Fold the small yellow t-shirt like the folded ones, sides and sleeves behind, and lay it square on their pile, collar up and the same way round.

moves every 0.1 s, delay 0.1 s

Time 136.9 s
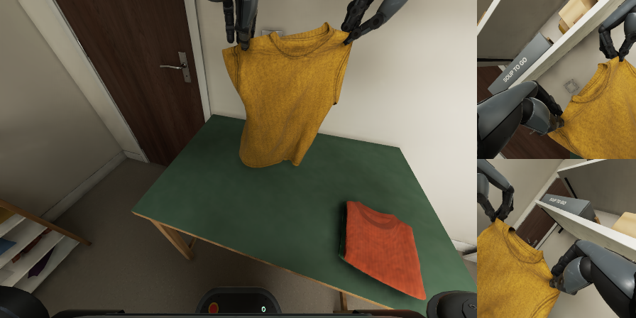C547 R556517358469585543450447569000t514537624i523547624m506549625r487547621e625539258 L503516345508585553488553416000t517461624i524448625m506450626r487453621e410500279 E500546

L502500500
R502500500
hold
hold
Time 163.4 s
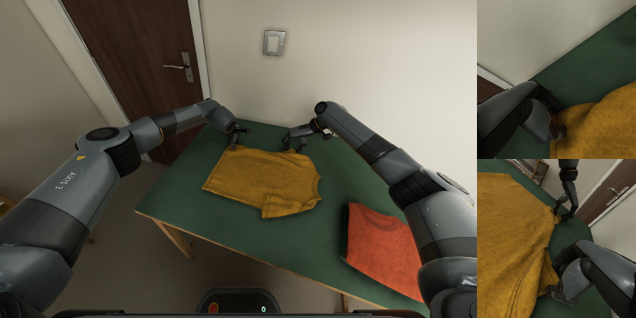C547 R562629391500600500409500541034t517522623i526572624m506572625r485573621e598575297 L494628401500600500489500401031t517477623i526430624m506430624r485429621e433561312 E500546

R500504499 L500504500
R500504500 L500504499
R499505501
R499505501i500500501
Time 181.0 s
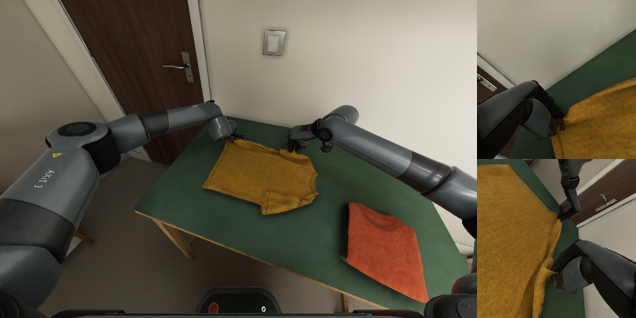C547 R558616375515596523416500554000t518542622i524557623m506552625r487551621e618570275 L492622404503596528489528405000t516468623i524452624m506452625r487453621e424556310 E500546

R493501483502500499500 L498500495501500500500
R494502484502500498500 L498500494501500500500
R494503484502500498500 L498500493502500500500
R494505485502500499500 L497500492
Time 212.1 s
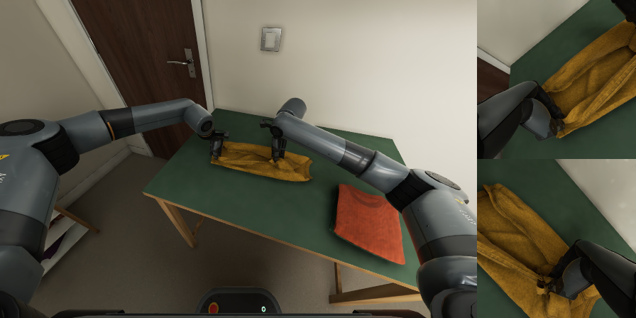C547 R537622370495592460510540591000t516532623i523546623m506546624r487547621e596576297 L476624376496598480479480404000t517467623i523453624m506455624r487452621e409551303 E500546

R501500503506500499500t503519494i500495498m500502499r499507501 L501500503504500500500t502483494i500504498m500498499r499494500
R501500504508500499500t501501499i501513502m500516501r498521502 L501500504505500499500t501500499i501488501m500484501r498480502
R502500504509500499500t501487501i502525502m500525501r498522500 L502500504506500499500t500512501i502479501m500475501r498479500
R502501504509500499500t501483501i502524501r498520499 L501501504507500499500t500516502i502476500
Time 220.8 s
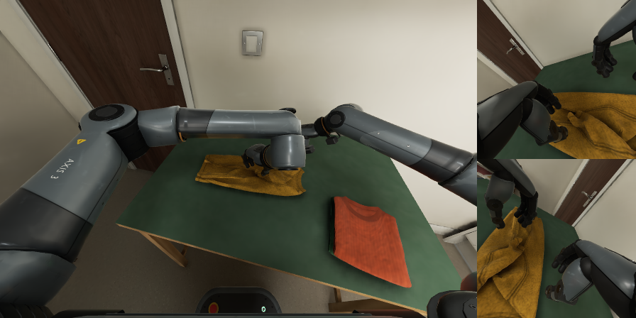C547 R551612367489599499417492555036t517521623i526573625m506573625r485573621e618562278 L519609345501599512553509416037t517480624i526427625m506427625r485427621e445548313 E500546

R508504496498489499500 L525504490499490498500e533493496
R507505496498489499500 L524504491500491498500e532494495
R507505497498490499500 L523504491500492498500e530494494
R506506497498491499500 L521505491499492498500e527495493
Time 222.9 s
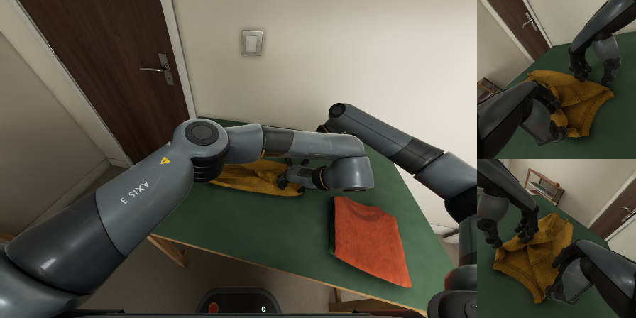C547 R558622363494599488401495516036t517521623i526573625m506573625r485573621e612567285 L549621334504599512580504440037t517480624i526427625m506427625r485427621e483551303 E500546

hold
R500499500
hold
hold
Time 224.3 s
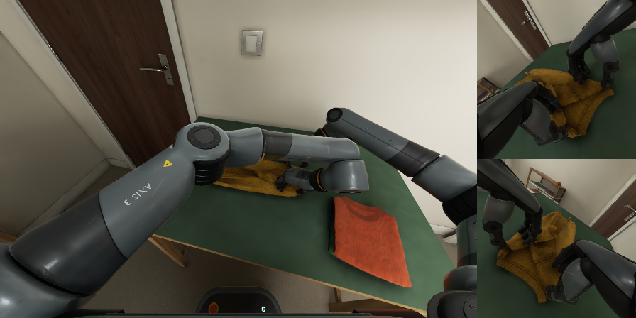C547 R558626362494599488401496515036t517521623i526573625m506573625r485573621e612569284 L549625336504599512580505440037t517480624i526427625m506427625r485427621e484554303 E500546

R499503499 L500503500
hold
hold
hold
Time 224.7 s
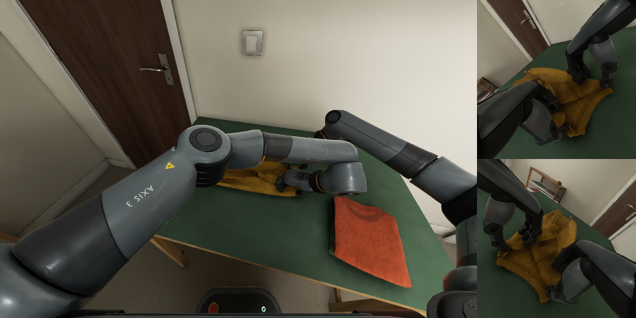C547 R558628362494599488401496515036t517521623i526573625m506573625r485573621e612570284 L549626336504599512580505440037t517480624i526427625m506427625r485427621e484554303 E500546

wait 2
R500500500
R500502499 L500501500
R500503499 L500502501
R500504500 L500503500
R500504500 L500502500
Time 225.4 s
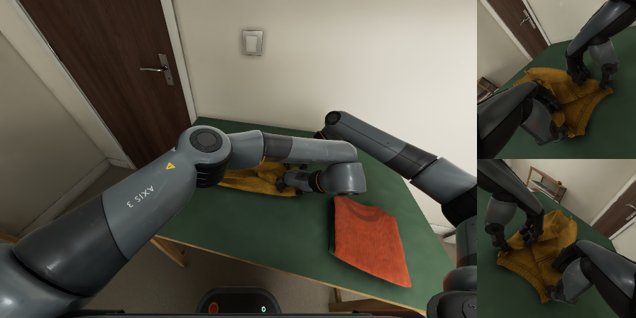C547 R558628362494599488401496515036t517521623i526573625m506573625r485573621e612570284 L549627336504599512580505440037t517480624i526427625m506427625r485427621e484554303 E500546

R499504499 L500502500
R499505499 L500503500m500501500
L500503501
L500503501
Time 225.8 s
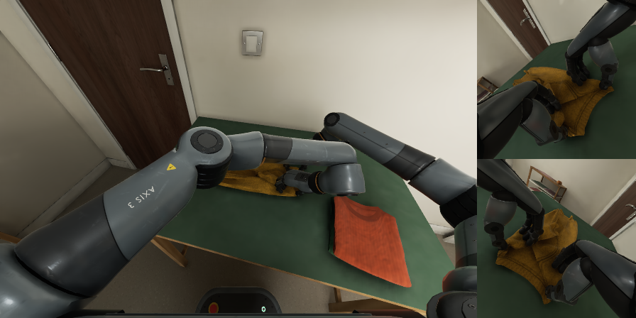C547 R558629362494599489401496515036t517520623i526573625m506573624r485573621e612570284 L549628336504599513580505440036t517480624i526427625m506427625r485427621e485555303 E500546

R500505500
L500503500
R501505499
L501503500t500499500r500499501
L501503500
Rt500501500
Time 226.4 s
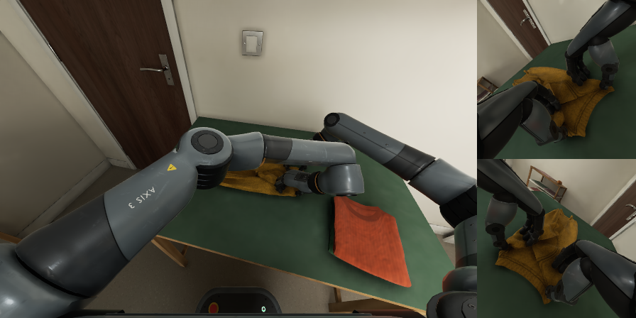C547 R558629362494599489401496515036t517520623i526573625m506573624r485573621e612571284 L549628336503599513580505440036t517479624i526427625m506428624r485427621e485555303 E500546

Rt500501501 Lm500499501
hold
Rt500502500i500497500m500498500r500498500 Lt500496500i500503500m500502501r500504500
Rt500506500i500495500m500495500r500496500 Lt500494500i499506500m500505500r501506499
Rr500496500 L501504501r501506499
R500505500i500495500m500495500r500496500 L501504500t500495500i499506500m500505500r501506500
Rt500507499i500495500m500495500r500496500 Lt500495500i499506500m500500501r500505500
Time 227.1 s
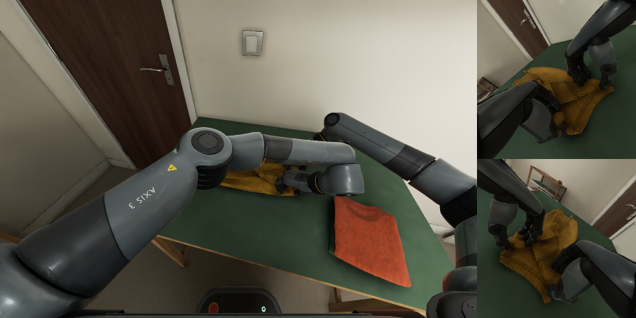C547 R558629362495599489401496515031t517523624i526569625m506570625r485569621e612570284 L549628337503599513580505440028t517475624i525432625m506430624r485432621e485555303 E500546

Ri500495500m500495500r500496500 Lt500495500i499506500r500505500
Rt500502499i500495500m500495500r500496500 Lt500494500i499506500m500499500r501506500
Ri500495500m500499500r500496500 Lt500494500i499506500
Ri499495500r500496500 L501505500t500494499i499507499r500505500
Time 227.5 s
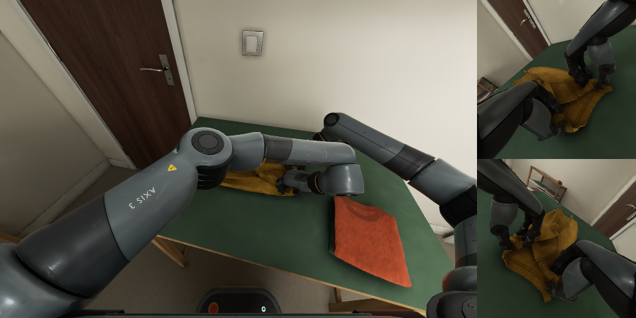C547 R558629362494599489401496514022t517527623i525563625m506567625r486565621e612571284 L549628337503599513580505440020t517470624i525438625m506430624r486437621e485555303 E500546

Ri499494500m500501500r500496500 L501504500t500493499i499507499r501506500
Ri499494499r500496500 Lt500493499i499507499r501506500
Ri499493499r500496500 Li499506500m500499501r501506499
R502506500i499493499r500496500 L501504500t500495500i499506500r501507499
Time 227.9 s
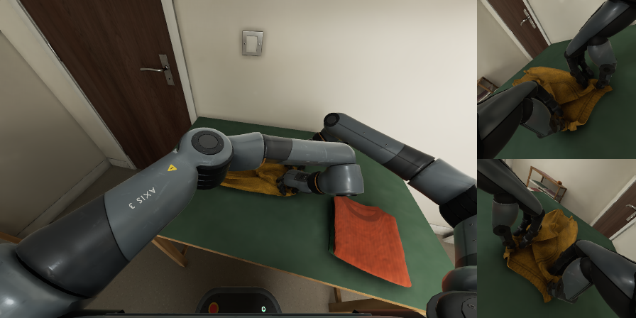C547 R557629362494599489401496514020t517526623i524557625m506567624r486559621e612571284 L549628337503599513580505440011t517464624i524445625m506430624r487444622e485555303 E500546

Rr500496500 Lt500494500i499507499r501506499
Ri499494499r500496500 Lr500505500
Ri499494499r500496500 Lt500492497i499507498m500501500r500497500
Ri499494499r500496500 L501505500t502480492i499513495m500506499r500496500
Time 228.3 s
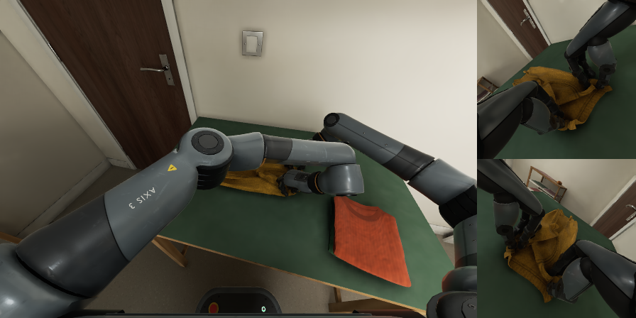C547 R557630362494599489401496514018t517526623i524553625m506567624r487555621e612571285 L549628337503599513580505440008t517463625i524448625m506429624r487450621e485555303 E500546

Rt501511498i499494497m500497499r500501500 Lt503471487i498518492m500509498r500497500
Rt502521494i499488494m500494498r500501500 L501504500t504469486i498520491m500509498
R502505499t503529490i499486492m500492497
Ri499487494m500493498 L501504500t506478489
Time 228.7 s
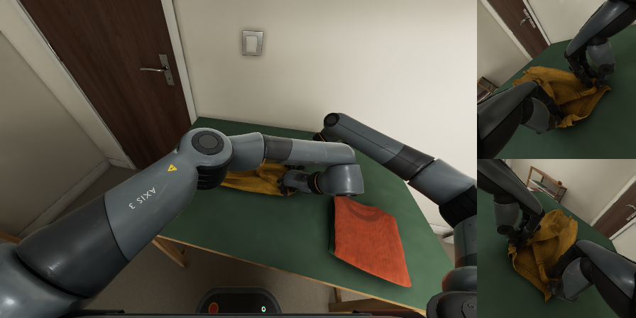C547 R557630362494599489401496514008t517533622i524548623m506566623r487553621e612571284 L549628337503599513580505440000t514454621i524451625m506435623r487447621e485555303 E500546

R501505500500500500500t503521492m500495499r500499500
Rt504520492i499484493m500496500r500498500
Rt504520492i499483493m500496500r500497500
Rt504521492m500496500 L501504500
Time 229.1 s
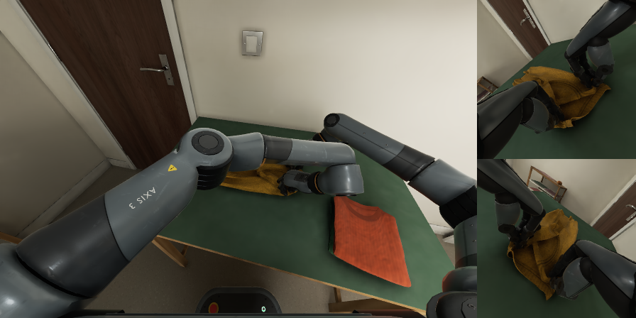C547 R558630362494599489401496514001t516537621i524549624m506560622r487553621e612571284 L549629337503599513580505440000t512452620i523454624m506435623r487447621e485555303 E500546

R501506500t504522491i499483492m500495499r500498500
Rt504523491m500494499r500497500 L501505500
hold
L501504500
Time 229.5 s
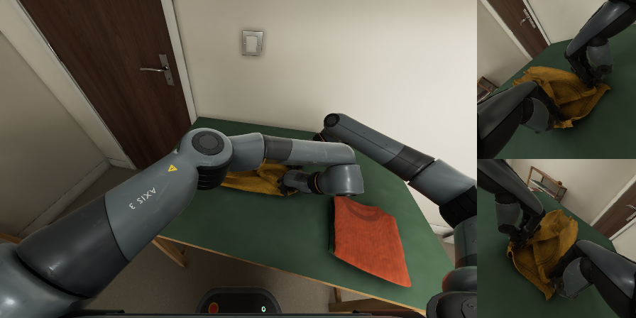C547 R558630362494599490401496514000t515538621i523547624m506558622r487550621e612571284 L549629337503599513580505440000t512451620i523454624m506435623r487447621e485556303 E500546

Rr500499500
Rt505523490m500495498
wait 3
R501505500
hold
hold
R500502500 L500501500499500499500
R499497500499500499500 L499497500
R498493501 L498493501499500499500
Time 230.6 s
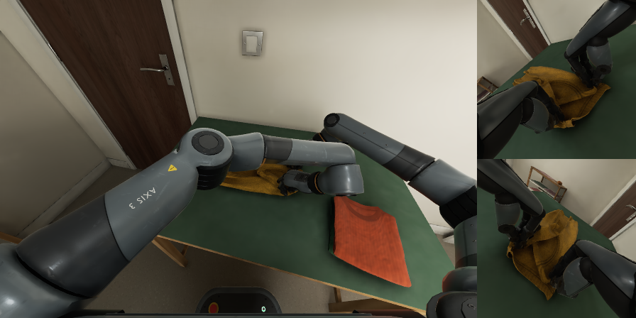C547 R557630362494599489401496514000t515539621i524547624m506557623r487548621e612571284 L549628337504599513580505440000t512451620i523454623m506435623r487447621e485555303 E500546

R497489501499500499500 L497489501499500498500
R495487501499500499500 L495487500t508481491
R494486501m500496499 L494486500499501499500
R493486502500500499500 L494487501499500499500
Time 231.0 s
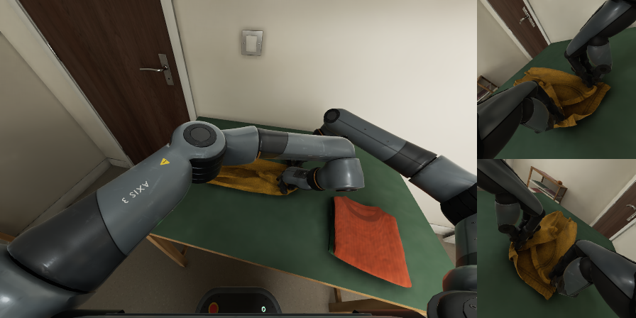C547 R556626362496599488401497514000t514541621i523547624m506556622r487548621e612569285 L548624336506599511580502440000t512450620i523455623m506435623r487447621e481552305 E500546

R492486503499500498500 L493487502499500499500m500504499
R490487502499500498500m500496498 L491487501499500498500
R488487502500500498500 L488486502498500498500
R486486503500500498500 L487486502r500501500
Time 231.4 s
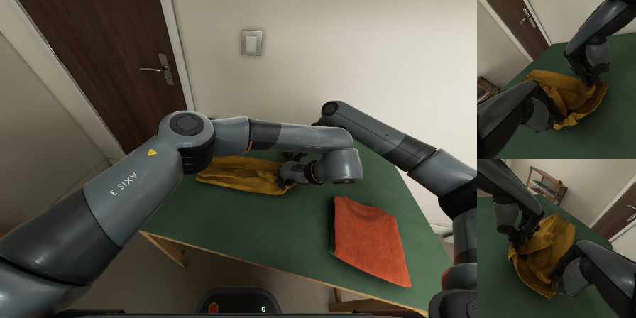C547 R553620362498599487401500514000t514541621i523547624m506556623r487548621e611567287 L545618337508599510580500439000t512450620i523455623m506435623r487447621e476549307 E500546

R485487503500500498500 L486487502499500499500
R485488503500500497500 L485488503498500498500
R484489502 L484489503498500498500e481488505
R484489503499500498500e493493509 L484489503499500498500e483484504
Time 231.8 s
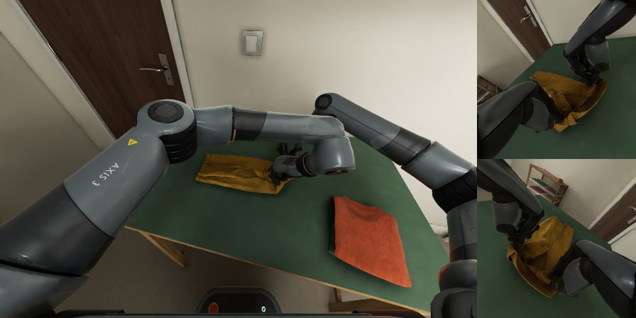C547 R547614364502599487401503514000t514541621i523547624m506556623r487548621e608565290 L539613338510599507579496439000t512450620i523455623m506435623r487448621e468545310 E500546

R485489503 L485489503499500499500e484488503
R485490503500501498500 L486490502499500499500e484493503
R486492503 L486492502499500499500e484493502
R486492503500500499500 L487492503e485495502
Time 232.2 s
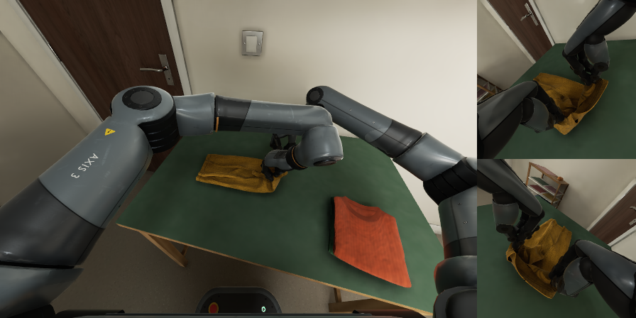C547 R540610365504599486401506514000t514541621i523547624m506556623r487548621e605563294 L532608339513599506579493439000t512450620i523455623m506435623r487448621e461540311 E500546

R487492502 L488493502499500500500e486495501
R488493502500500499500 L488494502499500499500
R489495502 L489495502
R490496502500500499500 L490495502
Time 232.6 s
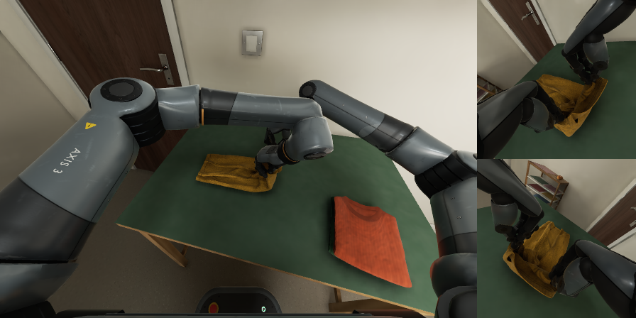C547 R535606366506599486401508514000t514541621i523547624m506556623r487548621e602562297 L527605339514599505579492439000t512450620i523455623m506435623r487448621e454537312 E500546

R492496501 L492497501499499500500
R495497501 L495498501
hold
hold
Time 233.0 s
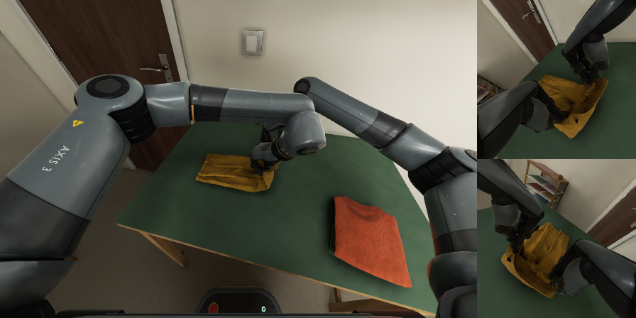C547 R531604367507599486401509514000t514541621i523547624m506556623r487548621e600562299 L523603340515599504580491440000t512450620i523455623m506435623r487448621e451537312 E500546

hold
hold
R496499500500500499500 L496499500
R492498501 L491497501500501499500
R488497502500500499500 L488497502
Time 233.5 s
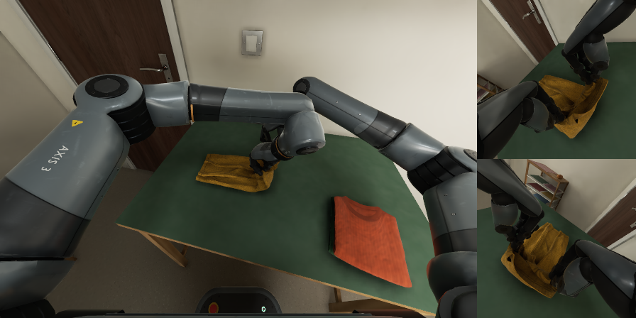C547 R530604367507599486401509514000t514541621i523547624m506556623r487548621e599562299 L523603340515599504580491440000t512450620i523455623m506435623r487448621e450536312 E500546

R487496503 L487497502499500499500
R486496503500500499500 L487497502
R486497502 L486497502499500499500
R484497502501500498500 L484497502
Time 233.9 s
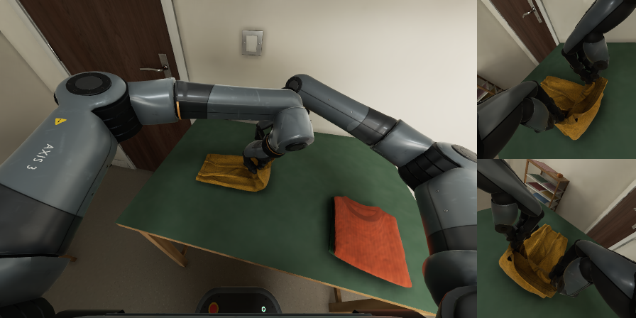C547 R524603368509599486402511514000t514541621i523547624m506556623r487548621e595561302 L517602341516599503579489440000t512450620i523455623m506435623r487448621e442535312 E500546

R483497503 L483498503499500499500
R482498504500500498500 L482498503
R481499504 L481499503499500499500
R480500503500500499500e486495508 L480500503499500499500
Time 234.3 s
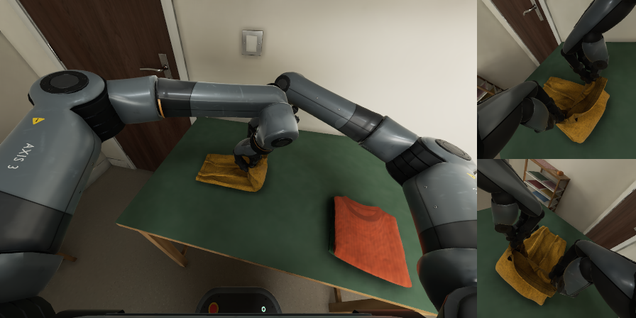C547 R518602369511598486402513514000t514541621i523547624m506556623r487548621e590561305 L510601342518598502579487440000t512450620i523455623m506435623r487448621e436535311 E500546

R480500503500500498500 L479500504499500499500
R480501504500501498500 L479502504499500499500
R479504504500501498500 L479504503499500498500
R479505505500501498500 L479505503499500498500
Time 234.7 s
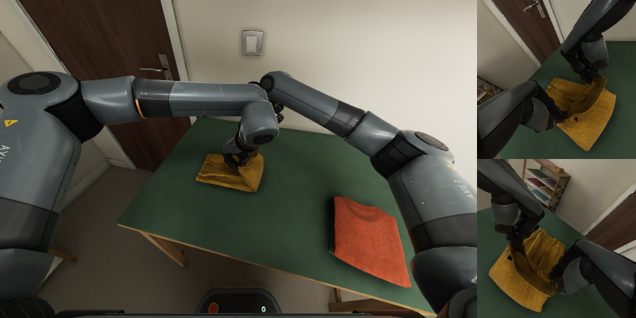C547 R510602370513598485402516514000t514541621i523547624m506556623r487548621e583559309 L502601343520598501578485440000t512450620i523455623m506435623r487448621e427535309 E500546

R478506504500501498500 L479506504498500498500
R479507504500500498500 L478507504
R480508504500500498500 L479507503499500499500
R480507504501501498500 L480507503499500498500
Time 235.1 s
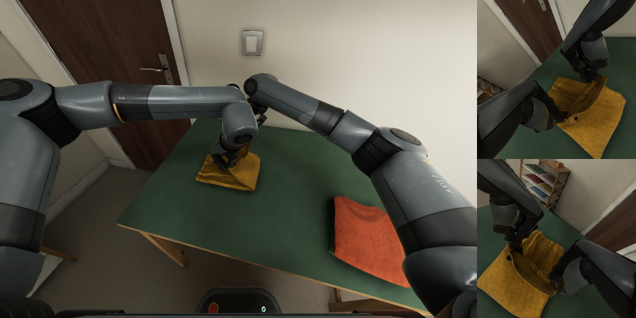C547 R500605372517597485403519515000t514541621i523547624m506556623r487548621e574560312 L492604345522597498578481440000t512450620i523455623m506435623r487448621e418536306 E500546

R481507503501501498500 L482508503498500498500
R482508503500500498500 L483508504
R483508503500500498500 L484508503499500499500
R484509503500501499500 L484509503499500499500
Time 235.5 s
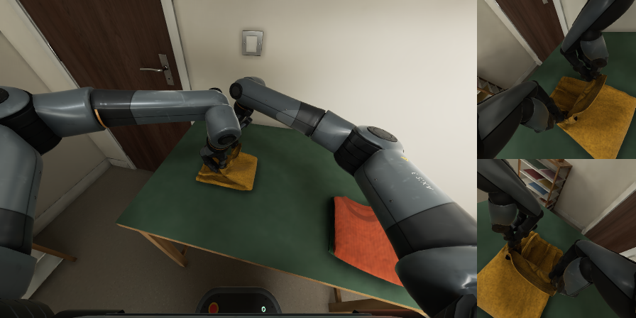C547 R492609374520597485404522516000t514541621i523547624m506556623r487548621e565560314 L484607346525597497577478441000t512450620i523455623m506435623r487448621e411538303 E500546

R485509503500501499500 L485509503
R487509503 L487509502499500499500
R488509503500500499500 L488509502
R489509502500501498500 L489509502500500499500
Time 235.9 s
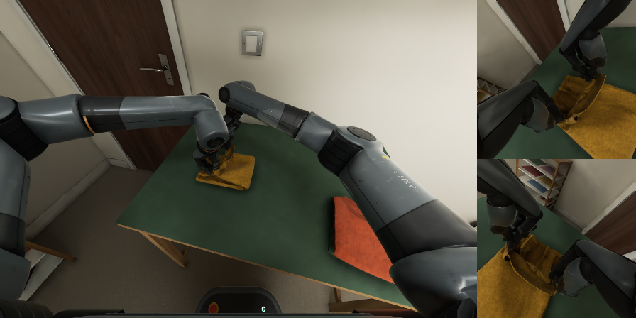C547 R486612375521596484404524516000t514541621i523547624m506556623r487548621e557561314 L478611347526596495577476441000t512450620i523455623m506435623r487448621e406539300 E500546

R489508501 L489508502500500499500
R490507501 L491507501499500499500
R493506502 L493506501
R496504501500500499500 L496504501
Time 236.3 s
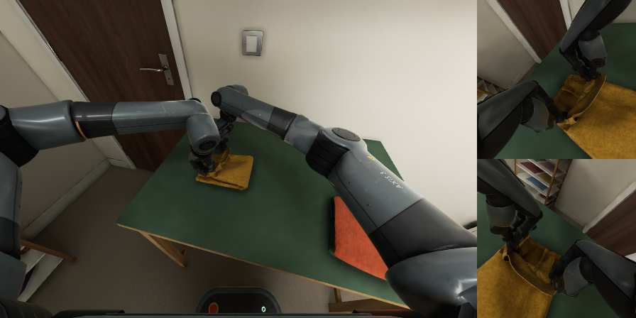C547 R481616376523596484405525517000t514541621i523547624m506556623r487548621e550562314 L474615348528596494577474441000t512450620i523455623m506435623r487448621e402541298 E500546

hold
hold
hold
hold
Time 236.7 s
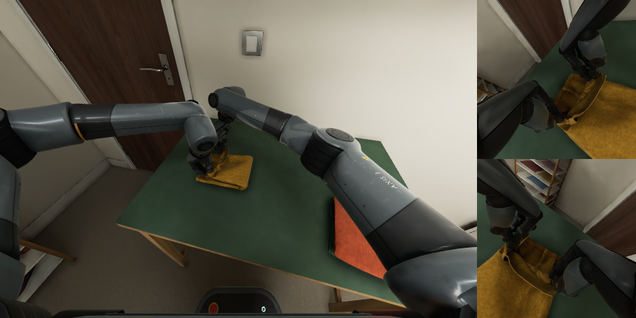C547 R480617376524596483405526517000t514541621i523547624m506556623r487548621e548562314 L472616348528596494577474441000t512450620i523455623m506435623r487448621e402541297 E500546

hold
L501499500
hold
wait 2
R498500501 L498501500
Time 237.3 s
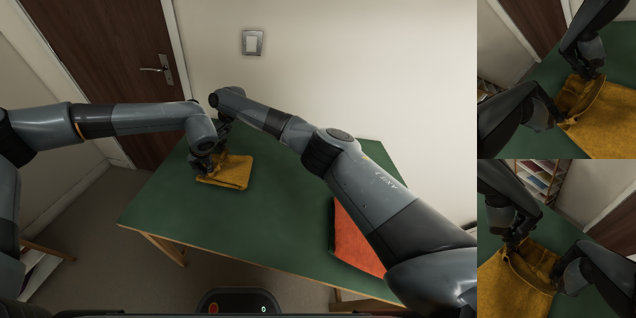C547 R480617376524596484405526517000t514541621i523547624m506556623r487548621e548562314 L473616349528596494577474441000t512450620i523455623m506435623r487448621e402541297 E500546

R496502501 L496502500
R493503501 L494503500
R493503501 L492503501
R492503501 L491504501
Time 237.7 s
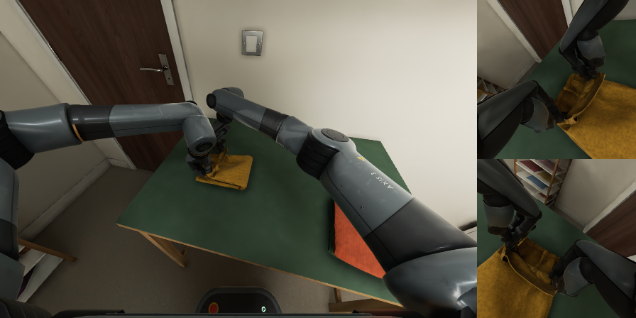C547 R478618376524596483405526517000t514541621i523547624m506556623r487548621e544562313 L470617349528596494577474441000t512450620i523455623m506435623r487448621e400541296 E500546

R492503501 L491504501
R491504502500500501500 L492504501
R491504502 L492504501
R492504502 L492504501500499500500
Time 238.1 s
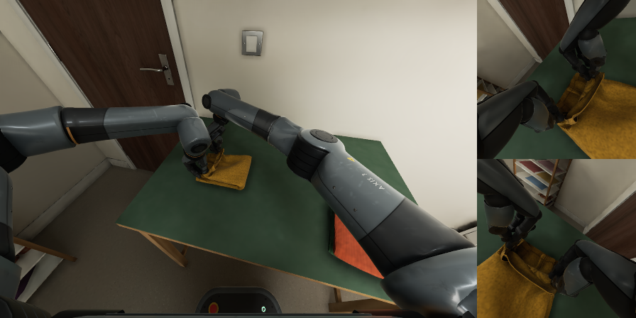C547 R474620377523596483405526517000t514541621i523547624m506556623r487548621e538561312 L467619349528596494577474441000t512450620i523455623m506435623r487448621e398542294 E500546

R493503502 L492504501
R494502501 L493503501
R495502500 L495502500
L497501500
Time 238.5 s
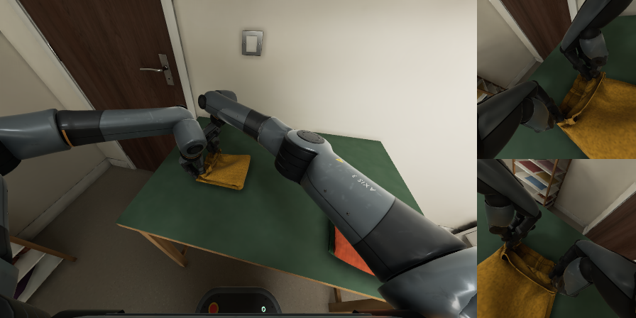C547 R472621378523596483405526517000t514541621i523547624m506556623r487548621e532561310 L464620350528596494577474442000t512450620i523455623m506435623r487448621e397542293 E500546

hold
R500500501
hold
hold
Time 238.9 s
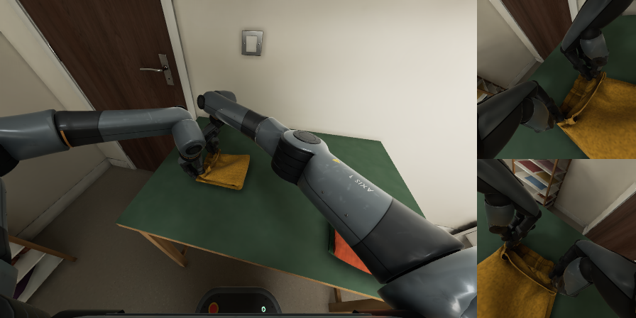C547 R471621378523596483405525517000t514541621i523547624m506556623r487548621e530560310 L463620350528596495577474442000t512450620i523455623m506435623r487448621e397542293 E500546

hold
hold
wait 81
R499500500500500501500t506520492 L499500500i499513493
R497500500t505511496i499494497m500500499r500505501 L497501501501500501500t506492496i500501499m500502499r500495500
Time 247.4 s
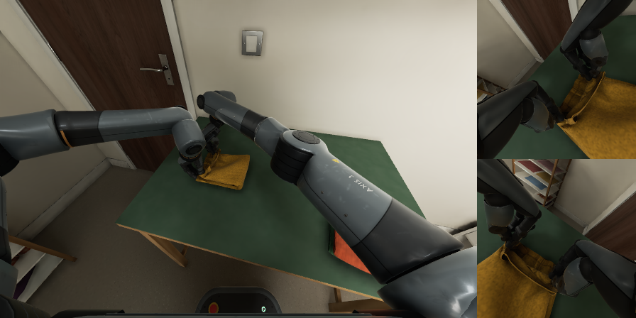C547 R471621378523596483405525517000t514541621i523547624m506556623r487548621e530560310 L463620350528596495577474442000t512450620i523455623m506435623r487448621e397542293 E500546

R496501501501500502500t503494501i501510501m500508501r499513501 L496501501501500502500t505512502i501489502m500498501r499493500
R495501501501500503500t502482503i502517501m500513502r499516500 L495501501502501503500t503522503i502481502m500495501r498482501
R496501501501500503500t503480503i502520501m500512502r498519501 L495501501502501503500t504522504i502480502m500494501r499486500
R495500501501500504500t502485502i501515500r499511499 L495500501502500503500t503521503i501484501r499489500
